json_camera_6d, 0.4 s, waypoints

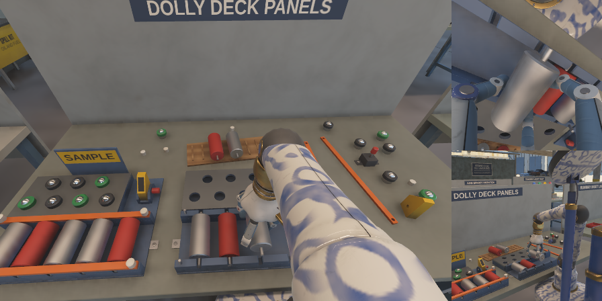R 68 184 511, -9 73 68, -99 -3 -10, 59, tips 0 -37 147, 32 21 147, -32 21 147. Base. Camera 1418, 0 -73 -69
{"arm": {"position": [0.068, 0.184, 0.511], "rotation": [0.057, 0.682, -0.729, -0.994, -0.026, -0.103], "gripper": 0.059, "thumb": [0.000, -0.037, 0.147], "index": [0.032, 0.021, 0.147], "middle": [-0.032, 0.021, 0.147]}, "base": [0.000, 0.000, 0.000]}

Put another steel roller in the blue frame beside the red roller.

{"arm": {"position": [0.069, 0.192, 0.519], "rotation": [0.054, 0.679, -0.733, -0.995, -0.029, -0.100], "gripper": 0.045, "thumb": [0.000, -0.020, 0.142], "index": [0.027, 0.009, 0.145], "middle": [-0.027, 0.010, 0.145]}, "base": [0.000, 0.000, 0.000]}
